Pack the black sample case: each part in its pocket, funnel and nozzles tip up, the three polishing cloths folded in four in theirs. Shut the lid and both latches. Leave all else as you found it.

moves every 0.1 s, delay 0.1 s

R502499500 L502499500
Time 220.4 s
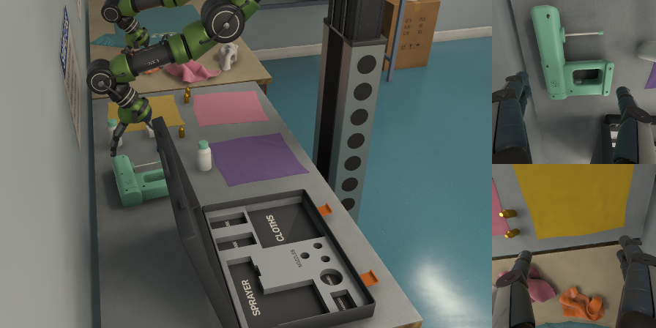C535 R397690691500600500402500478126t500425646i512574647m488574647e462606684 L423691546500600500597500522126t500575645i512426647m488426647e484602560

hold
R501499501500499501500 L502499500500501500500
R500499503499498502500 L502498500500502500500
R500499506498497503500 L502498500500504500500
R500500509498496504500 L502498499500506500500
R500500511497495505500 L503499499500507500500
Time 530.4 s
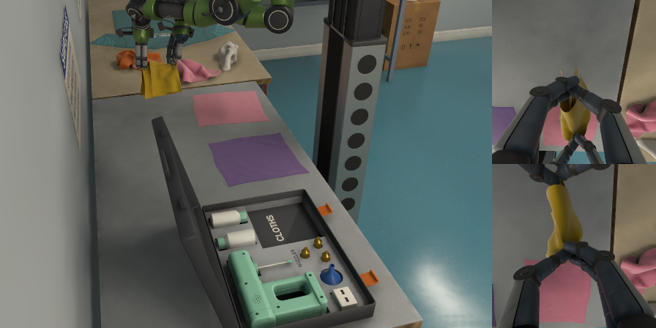C535 R430677674465594497464490593000t500487643i512494644m488499645e528638682 L404677663491599494484504599000t500500643i512500647m488488645e488607608

hold
R501498500
hold
hold
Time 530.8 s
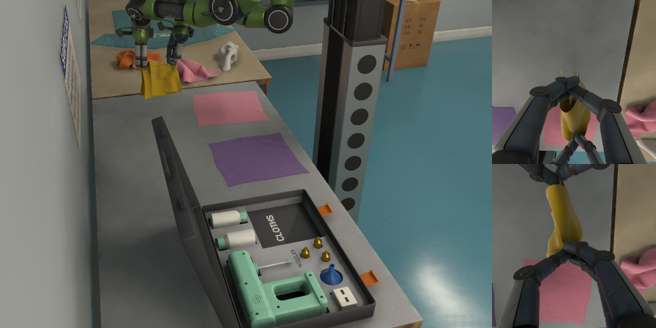C535 R430677674465594497464490593000t500487643i512494644m488499645e528638682 L404677663491599494484504599000t500500643i512500647m488488645e488607608

R501499499 B499501500
B497506500
B494514500
B490522500
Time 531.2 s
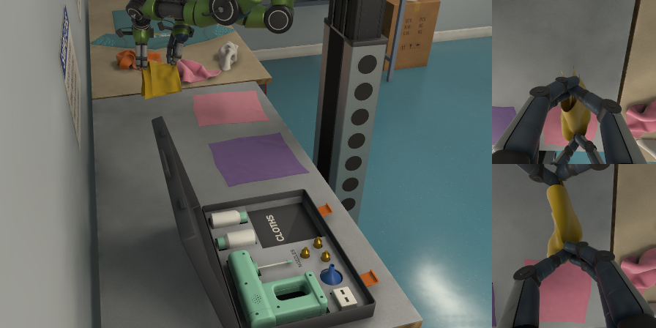C535 R430677674465594497464490593000t500487643i512494644m488499645e528638681 L405677662491599494484504599000t500500643i512500647m488488645e489607607

B486529500
B483536500
B480543500
B478548500
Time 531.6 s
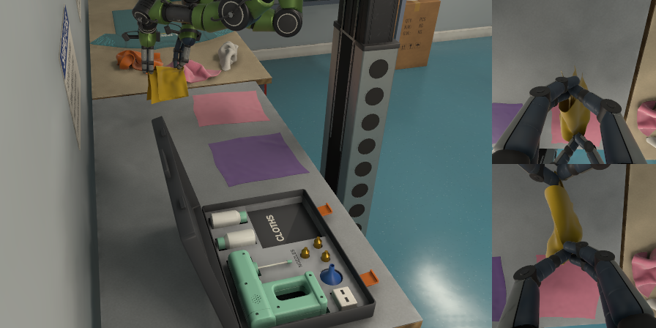C535 R439677662465594497464490593000t500487643i512494644m488499645e537638670 L413677651491599494484504599000t500500643i512500647m488488645e498608596

B475553499
B474557499
B472559500
B471561500
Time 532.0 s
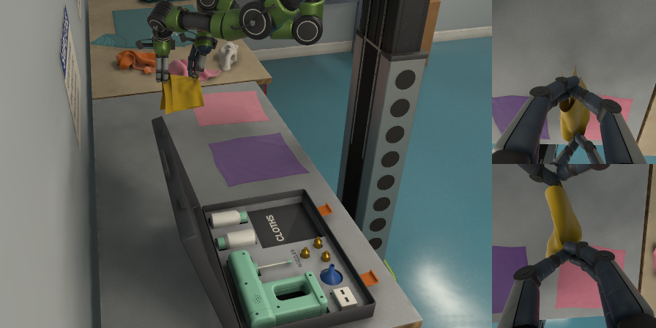C535 R454677643465594497464490593000t500487643i512494644m488499645e553638650 L429677632491599494484504599000t500500643i512500647m488488645e513608576

B471562500
B471562500
B472561500
B473558500
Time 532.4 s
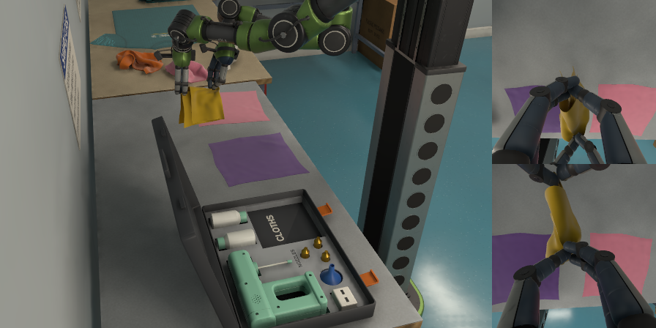C535 R473676619465594497464490593000t500487643i512494644m488499645e571638626 L448676607490599494484504599000t500500643i512500647m488488645e531607552

B475554500
B476550500
B479545500
B482539500
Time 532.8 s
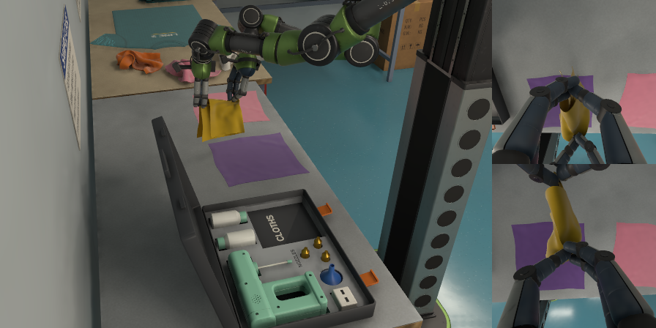C535 R490676597465594497464490593000t500487643i512494644m488499645e587638605 L464676586490599495484504599000t500500643i512500647m488488645e547607531

B485533500
B488526500
B492517500
B495509499
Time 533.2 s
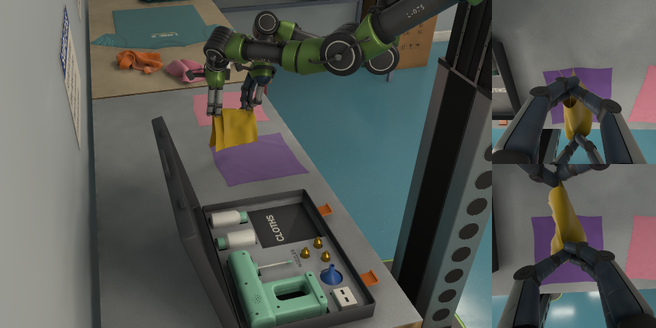C535 R500676584465594497464489593000t500487643i512494644m488499645e597638592 L474676573490599495484504599000t500500643i512500647m488488645e557607518

hold
hold
hold
hold
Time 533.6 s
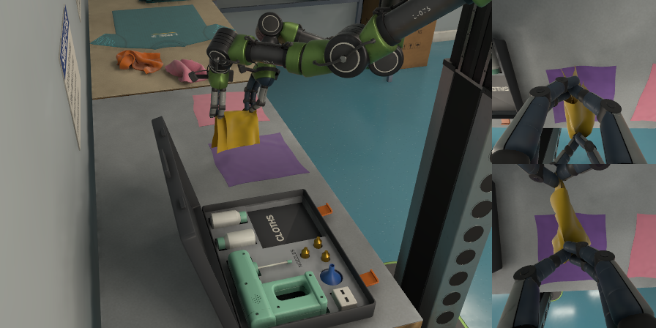C535 R501676583465594497464490593000t500487643i512494644m488499645e599638590 L476676571490599495484504599000t500500643i512500647m488488645e559607516

hold
hold
hold
hold
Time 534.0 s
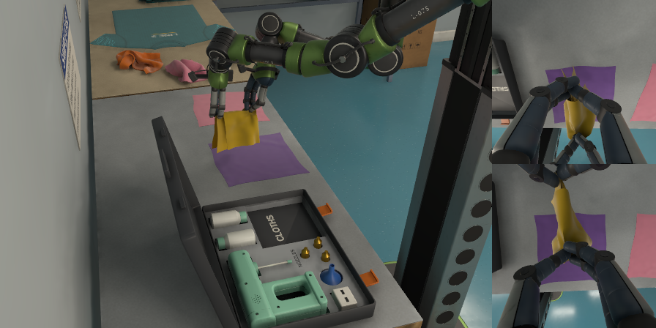C535 R501676582465594497464490593000t500487643i512494644m488499645e599638590 L476676572490599495484504599000t500500643i512500647m488488645e559607516

hold
hold
hold
hold
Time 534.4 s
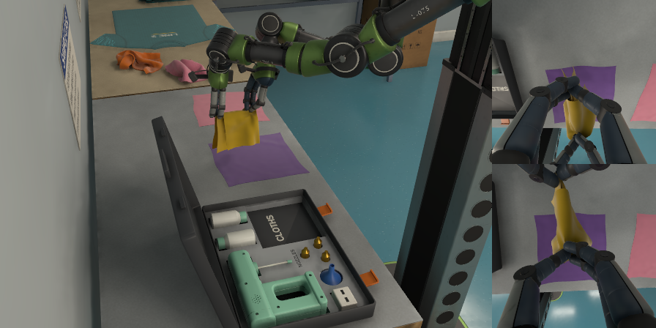C535 R501677583465594497464490593000t500487643i512494644m488499645e599638590 L476677572491599494484504599000t500500643i512500647m488488645e559607516

hold
hold
hold
hold
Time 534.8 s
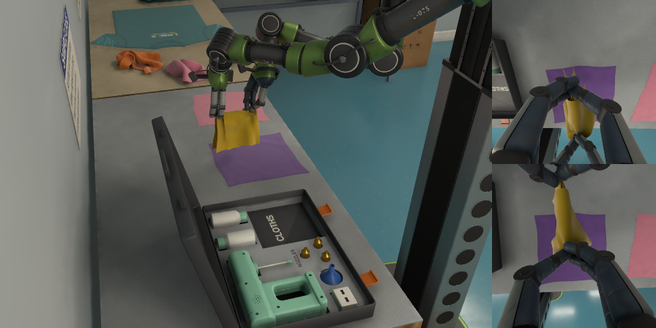C535 R501676583465594497464490593000t500487643i512494644m488499645e599638590 L476676572491599494484504599000t500500643i512500647m488488645e559607516

hold
hold
hold
hold
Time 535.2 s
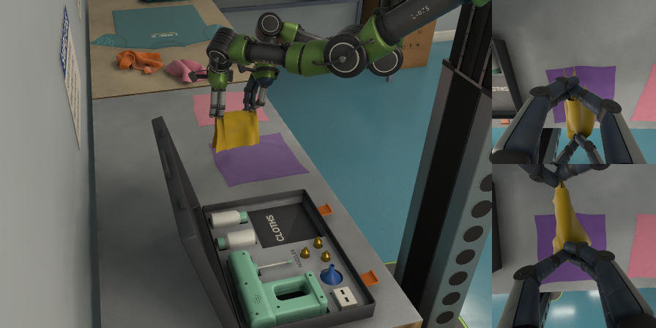C535 R501676583465594497464490593000t500487643i512494644m488499645e599638590 L476676572491599494484504599000t500500643i512500647m488488645e559607516

hold
hold
hold
hold
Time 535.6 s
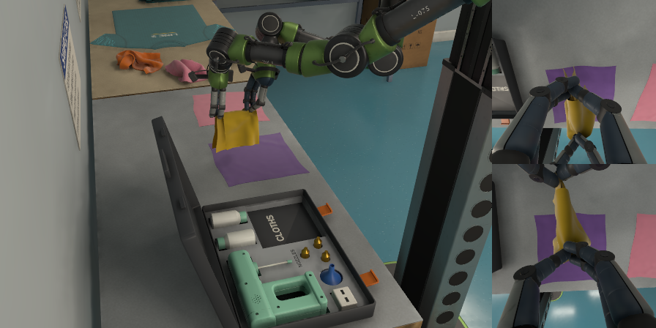C535 R501676583465594497464490593000t500487643i512494644m488499645e599638590 L476676572491599494484504599000t500500643i512500647m488488645e559607516

hold
Rt500504499
hold
hold
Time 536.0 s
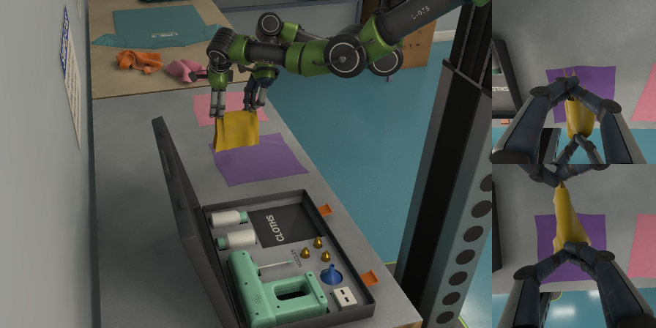C535 R501676583465594497464490593000t500487643i512494644m488499645e599638590 L476676572491599494484504599000t500500643i512500647m488488645e559607516

hold
hold
hold
hold
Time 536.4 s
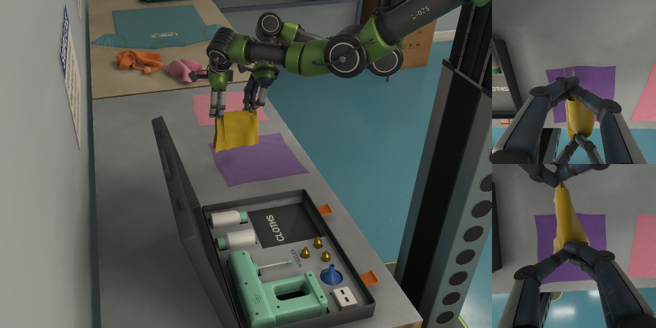C535 R501676583465594497464490593000t500487643i512494644m488499645e599638590 L476676572491599494484504599000t500500643i512500647m488488645e559607516

hold
hold
R502499498 L502499498
R503499496 L503499496
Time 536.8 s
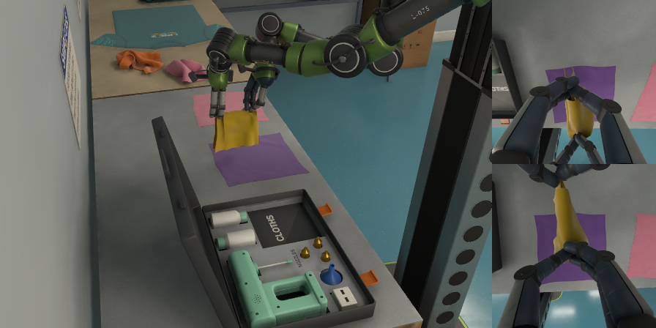C535 R501676583465594497464490593000t500487643i512494644m488499645e599638590 L476676572491599494484504599000t500500643i512500647m488488645e559607516

R504499493 L504499493
R505499490500501500500 L506499490
R507499486 L508499486
R509499482 L509499483
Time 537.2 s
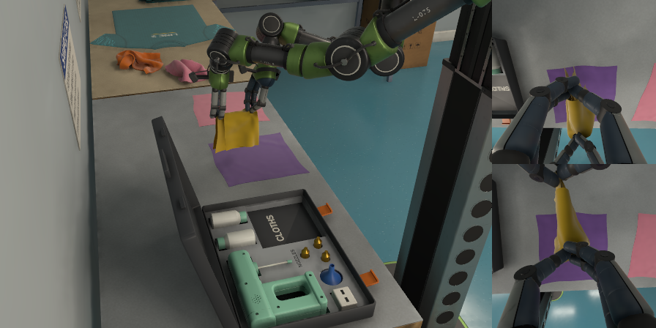C535 R502677581465594497465490593000t500487643i512494644m488499645e600638590 L477676570490599494484504599000t500500643i512500647m488488645e561609515

R511499477500501500500 L511499478
R513499474500502500500 L512499475
R514499470 L514499471
R515498467499502501500 L515499469
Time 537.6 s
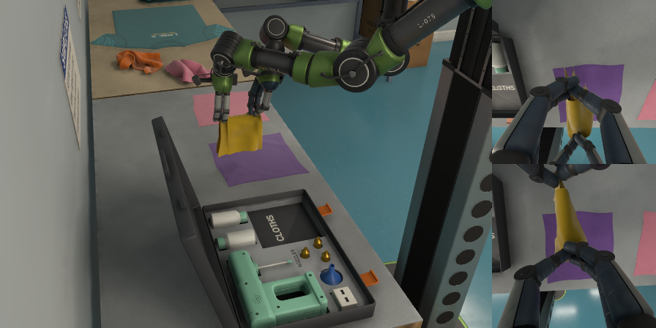C535 R505677575465594498466490593000t500487643i512494644m488499645e604638590 L479676564490599495484504599000t500500643i512500647m488488645e565615511

R517499466499502500500 L516499467
R517499465499503500500 L516499466500501500500
R517499465 L516499466
R517499464500502500500 L516499466
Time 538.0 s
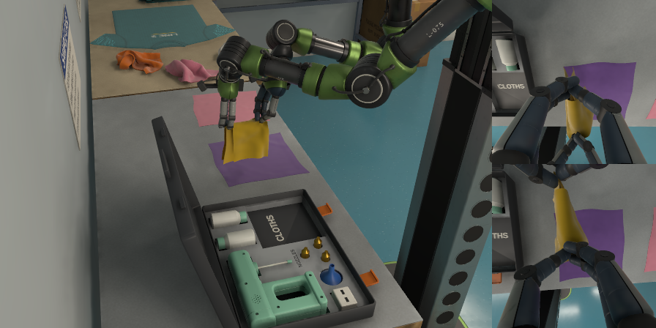C535 R510676564465594498468490594000t500487643i512494644m488499645e608638592 L484676554490599495484504599000t500500643i512500647m488488645e571621505

R517499464500502501500 L516499466
R517499464499502501500 L516499466
R517499465499503500500 L516499466
R517499465 L517499467
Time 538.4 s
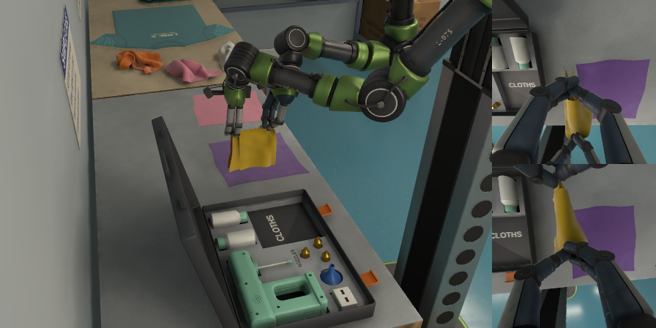C535 R515676553465594499471490595000t500487643i512494644m488499645e611637595 L489676544490599495485503599000t500500643i512500647m488488645e578627499

R517499465499502500500 L517499467
R517499464499502500500 L516499467500500500500
R517499465499502500500 L516499466
R517499464499502500500 L516499466
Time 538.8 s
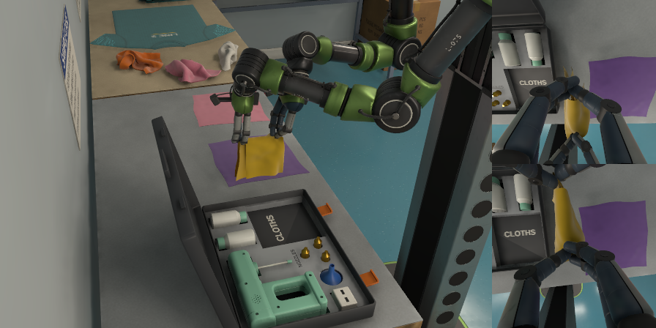C535 R520676542465594500474490596000t500487643i512494644m488499645e611637598 L494676533490599495485503599000t500500643i512500647m488488645e584630494

R517499465500502500500 L516499466500501500500
R517499465500502500500 L516499467
R516499467499502500500 L515499469
R515499469499502500500 L514499471500500500500
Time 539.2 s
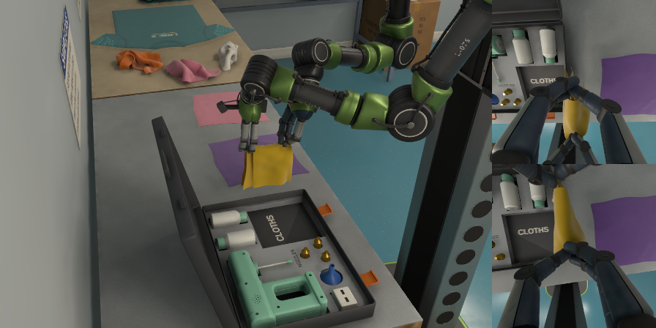C535 R525676531465594501476490597000t500487643i512494644m488499645e608637599 L499676523490599496486503599000t500500643i512500647m488488645e591633489

R513499473499502500500 L513500475
R511499477 L511499478
R509499481 L510500482
R508500484500501500500 L507499485
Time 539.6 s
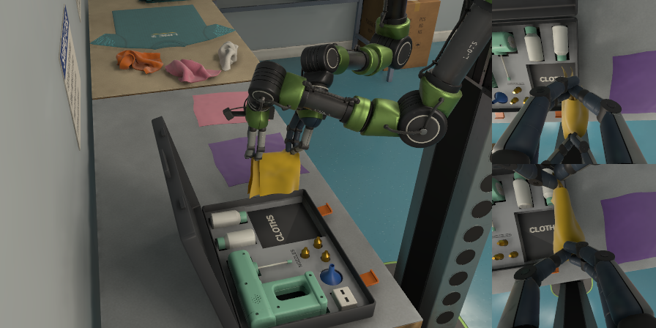C535 R529676522465594501478491597000t500487643i512494644m488499645e605638599 L503676514490599496486503599000t500500643i512500647m488488645e595635486

R507500489 L506500489
R505500492 L504499492
hold
hold
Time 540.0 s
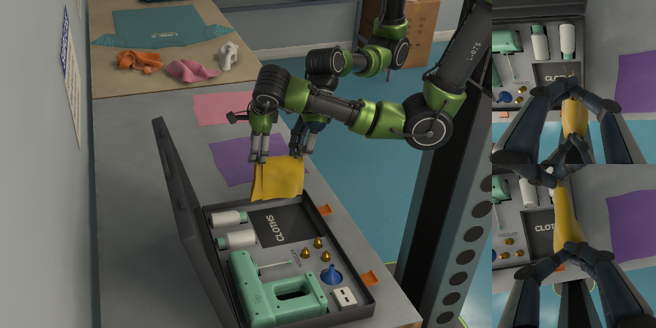C535 R531676518465594502479491597000t500487643i512494644m488499645e603638598 L505676510490599496486503599000t500500643i512500647m488488645e597635485

hold
R501499500
hold
hold
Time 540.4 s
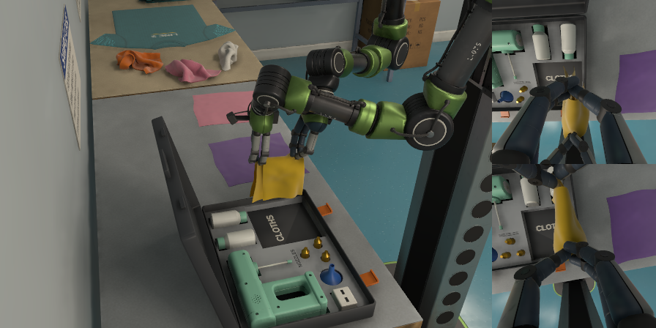C535 R532676517465594501479491597000t500487643i512494644m488499645e603638598 L505676509490599496486503599000t500500643i512500647m488488645e598635485

hold
hold
R501500501 L501500501
hold
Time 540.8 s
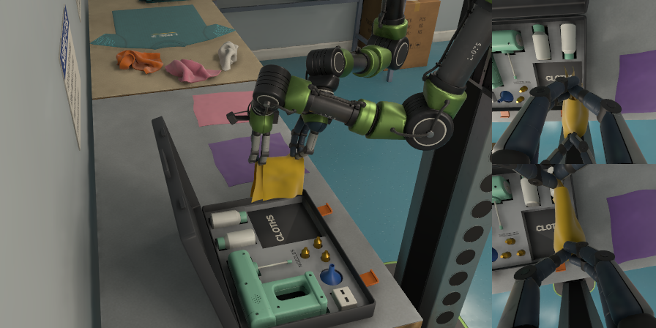C535 R532676517465594501479491597000t500487643i512494644m488499645e603638598 L505676509490599496486503599000t500500643i512500647m488488645e598635485

hold
hold
hold
hold
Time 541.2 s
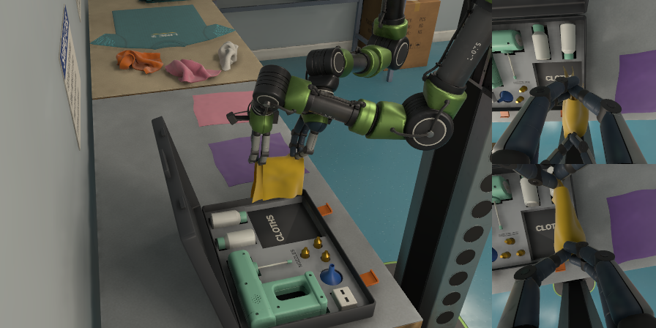C535 R532676517465594501479491597000t500487643i512494644m488499645e603638598 L505676510490599496486503599000t500500643i512500647m488488645e598635485

hold
hold
hold
hold
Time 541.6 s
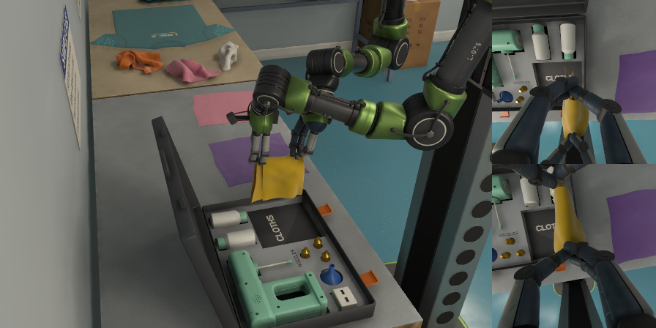C535 R532676517465594501479491597000t500487643i512494644m488499645e603638598 L505676510490599496486503599000t500500643i512500647m488488645e598635485

hold
hold
hold
hold
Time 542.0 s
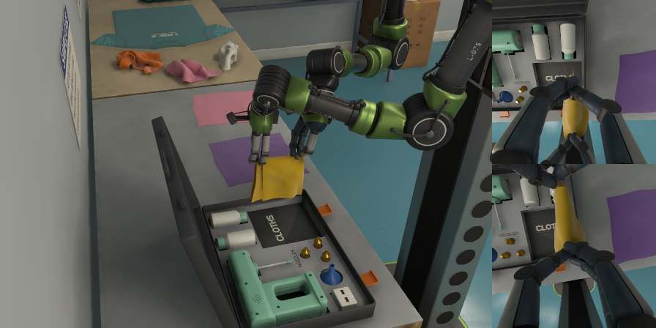C535 R532676517465594501479491597000t500487643i512494644m488499645e603638598 L505676510490599496486503599000t500500643i512500647m488488645e598635485

hold
hold
hold
hold
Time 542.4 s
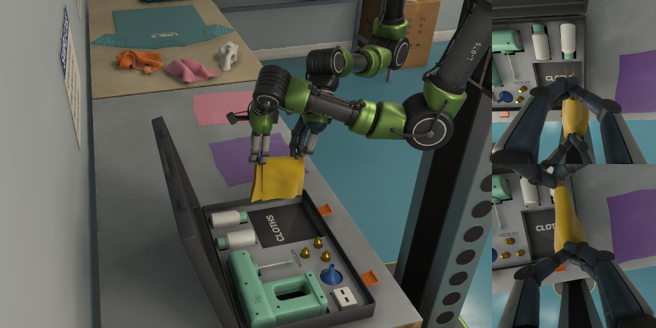C535 R532676517465594501479491597000t500487643i512494644m488499645e603638598 L505676510490599496486503599000t500500643i512500647m488488645e598635485

hold
hold
hold
hold
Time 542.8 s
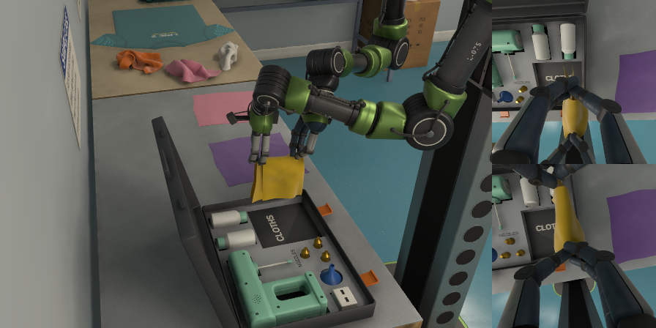C535 R532676517465594501479491597000t500487643i512494644m488499645e603638598 L505676510490599496486503599000t500500643i512500647m488488645e598635485

hold
hold
hold
hold
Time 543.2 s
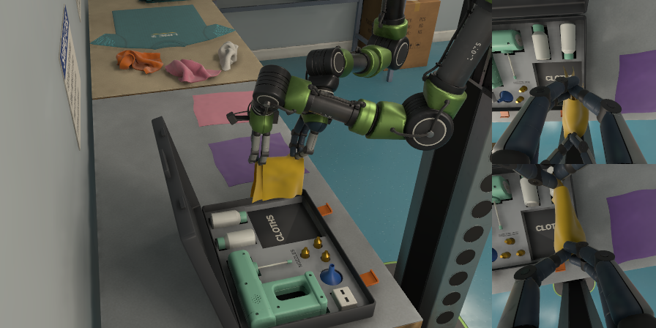C535 R532676517465594501479491597000t500487643i512494644m488499645e603638598 L505676510490599496486503599000t500500643i512500647m488488645e598635485

R501500503 L501500503
R500501506 L500501506
R499503512 L499503512
R498504517 L498504517
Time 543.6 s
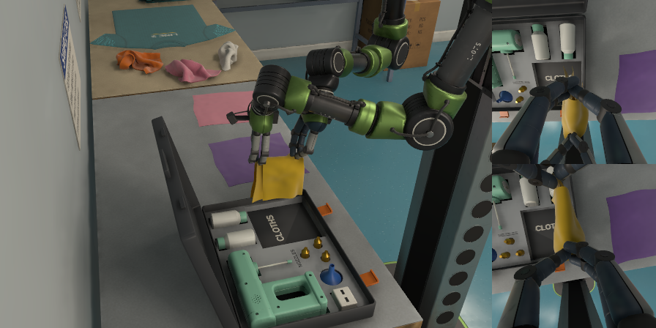C535 R531676518465594501479491597000t500487643i512494644m488499645e604638598 L505676510490599496486503599000t500500643i512500647m488488645e597635485

R498506523 L498506523
R497507528 L497507527
R496508530 L497509530
R496510530 L496509530
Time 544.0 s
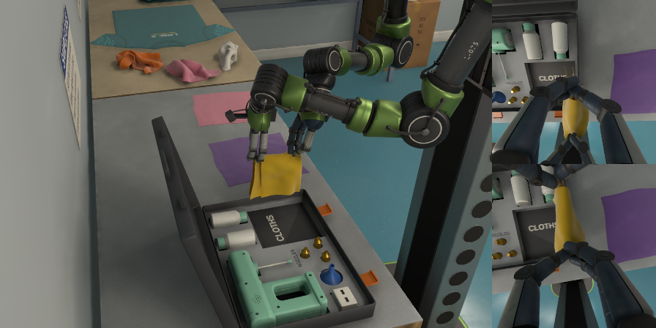C535 R530678524465594501479491597000t500487643i512494644m488499645e607637601 L504678517490599495486503599000t500500643i512500647m488488645e596635487

R497511526 L497510527
R498512522 L498512522
R499514514 L499514513
R501516506 L501516505
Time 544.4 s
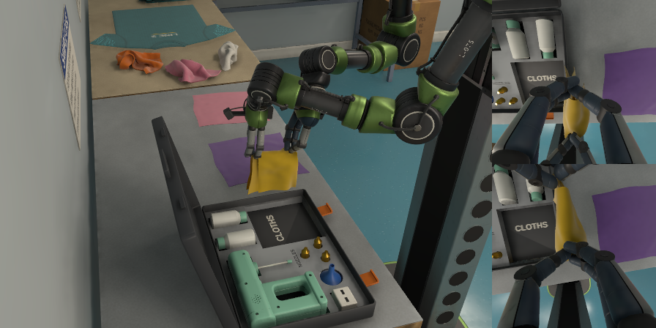C535 R529681533465594501479491597000t500487643i512494644m488499645e612636603 L502681525490599495486503599000t500500643i512500647m488488645e594634490

R503517497 L502516497
R504517489 L504517490
R506515484 L505515484
R506513480 L507514480
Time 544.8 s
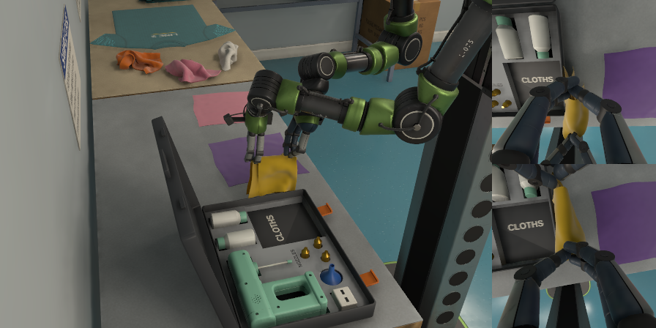C535 R529687534465594501479491597000t500487643i512494644m488499645e613636603 L502687526490599495486503599000t500500643i512500647m488488645e594634490

R507512478 L508512478
R507511476 L508510476
R508510476 L507510476
R508510476t500506498i500496498m500494497 L508510476
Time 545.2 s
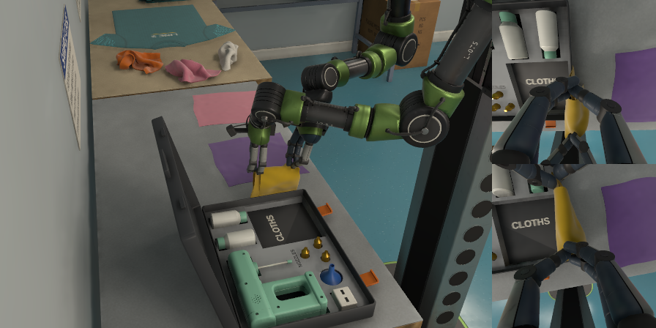C535 R531691527465594502479490597000t500487643i512494644m488498645e610637603 L504691519490599496486503599000t500500643i512500647m488488645e597635487

R508510476t500505498i500497498m500495497 L507510476
R508510476m500495498 L507510476
R507510476 L507511476
R507511477 L508511477
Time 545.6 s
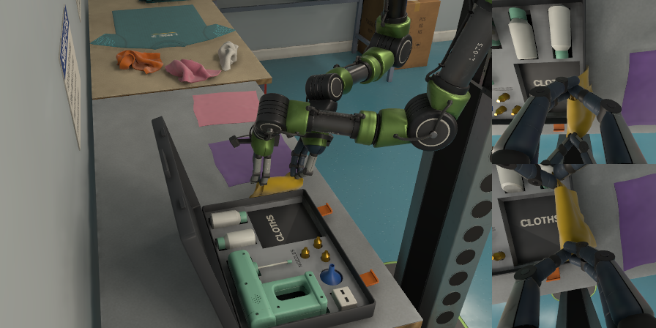C535 R533695519465594502479490597000t500487643i512494644m488499645e606637601 L506694512490599496486503599000t500500643i512500647m488488645e600636485

R507511478 L507512479
R507512480 L507513479
R507513481 L507513480
R506513481 L506514481
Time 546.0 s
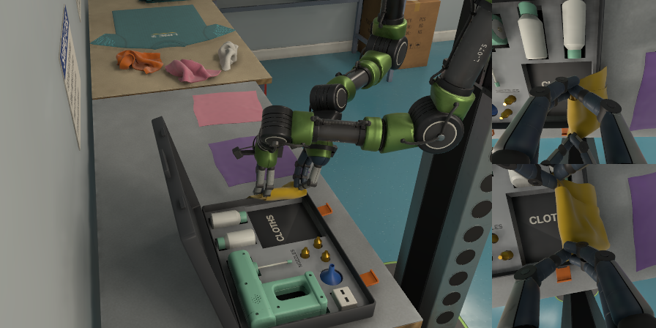C535 R535698512465594502479490597000t500487643i512494643m488498645e602638598 L508698505490599496486503599000t500500643i512500647m488488645e603637484

R506513481 L506513482
R506513481 L506514482
R506513481 L506514482
R506513482 L506514481
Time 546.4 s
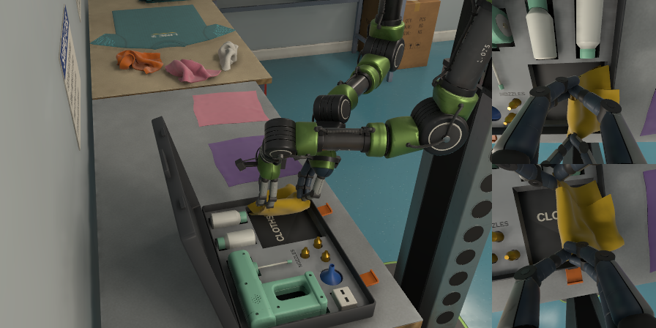C535 R537703506465594502479490597000t500487643i512494643m488498645e599638594 L510703498490599496486503599000t500500643i512500647m488488645e604637483

R506513482 L506513482
R506513483 L506513483
R506512484 L505513484
R505512486 L505513486
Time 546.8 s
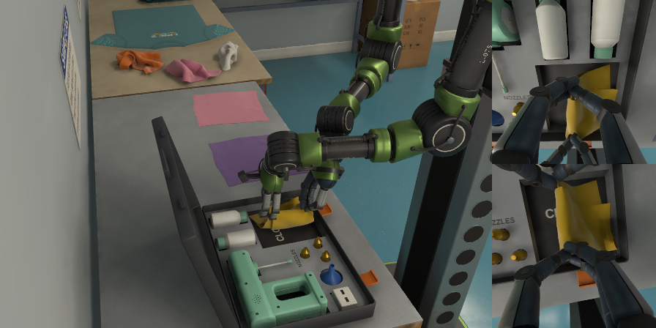C535 R539707500465594502479490597000t500487643i512494643m488499645e597638591 L512707493490599496486503599000t500500643i512500647m488488645e605637482

R505512487 L505512486
R504511487 L505512487
R504511488 L504512487
R504511488 L504512488
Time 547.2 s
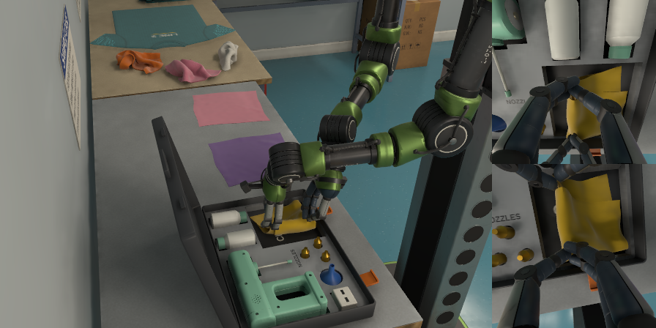C535 R540711496465594502479490597000t500487643i512494643m488499645e595638587 L513712488490599496486503599000t500500643i512500647m488488645e606637481

R504510489 L504510489
R504509490 L504509490
R503507493 L503507493
R502504495 L502505496
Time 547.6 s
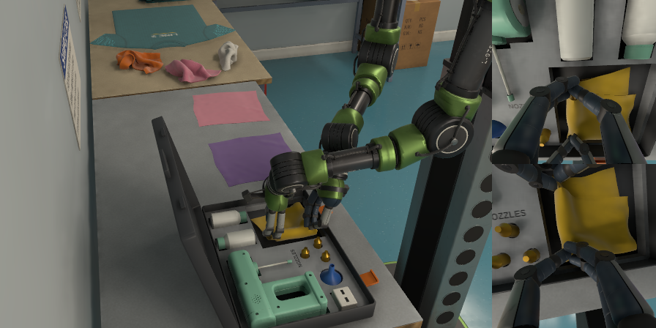C535 R541715492465594502479490597000t500487643i512494643m488499645e593638583 L514715484490599496486503599000t500500643i512500647m488488645e605637480

R502502497
L501501499
hold
hold
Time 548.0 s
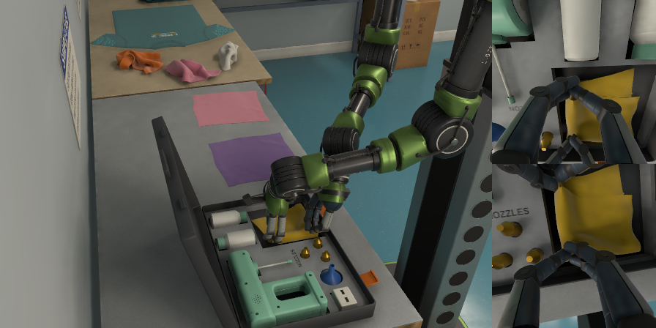C535 R541716491465594501479491597000t500487643i512494643m488499645e593638582 L515717483490599496486503599000t500500643i512500647m488488645e605637480

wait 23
Rt500503499i500501500m500499498 Lt500496498i500506497m500502499
Rt500498501i500512502m500509500 Lt500507500i500494499m500498500
Rt500494502i500519502m500518501 Lt500517502i500484500m500494501
Rt500492503i500519502m500519502 Lt500519502i500482500m500493501
Ri500516502 Lt500516502m500495501
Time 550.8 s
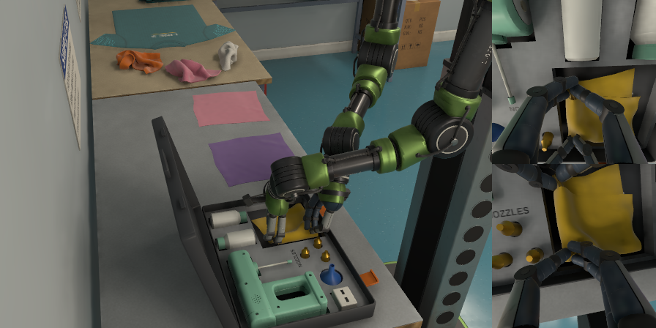C535 R541716491465594501479491597002t500486643i512503645m488506645e593638582 L515717483490599496486503599000t500505643i512495646m488486645e605637480

Lt500507501
Rm500502500
hold
hold
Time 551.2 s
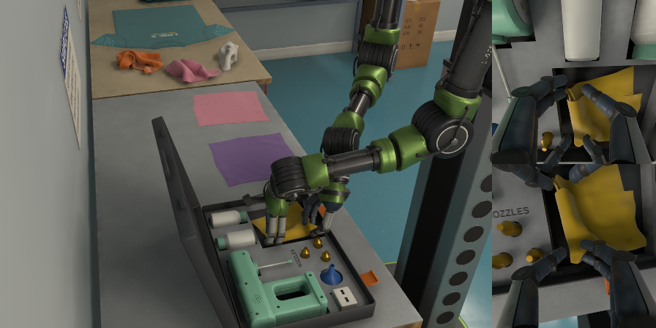C535 R541716491465594501479491597022t500480646i512518647m488519646e593638582 L515717483490599496486503599022t500521646i512481646m488481646e605637480

R500498501 L501497501
R500495501 L501495501
R500491501 L501491501
R501487500 L501488500
R501484500 L501484500
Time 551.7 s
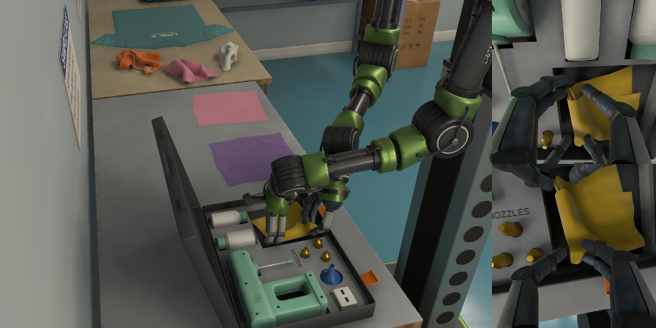C535 R541715491465594502479491597022t500480646i512518647m488519646e593638582 L515716483490599496486503599022t500521646i512481646m488481646e605637480

R501483501 L501483500
R502482502 L501483501
R503481505 L500483503
R505481509 L499485505
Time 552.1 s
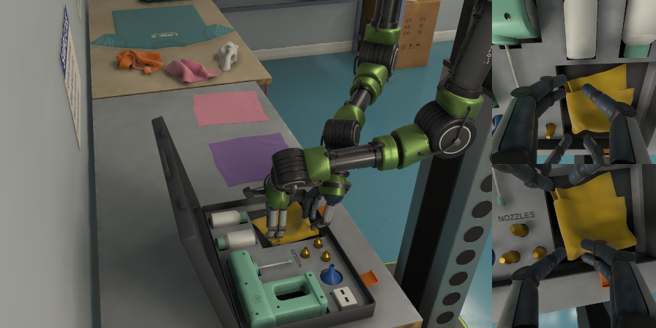C535 R541710491465594501479491597022t500480646i512518647m488519646e593638584 L515711483490599496486503599022t500521646i512481646m488481646e607637480

R507481514 L499487508
R508480518 L498489509
R509480520 L498490511
R509480521 L498490511
